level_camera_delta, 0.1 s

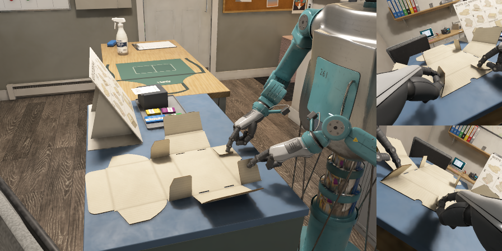R 192 574 960, -5 96 -28, -96 -12 -24, 0, tips 33 78 94, 29 111 121, 5 40 64. L 244 541 794, -19 90 38, 95 7 30, 0, tips 33 -78 94, 30 -110 121, 5 -41 64. Base. Camera 1430, 0 45 89, 100 0 0

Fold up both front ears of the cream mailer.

R503495503491499493500t500500500i498485504m500500500 L495515518497500499500t500500500i499500500m500500500
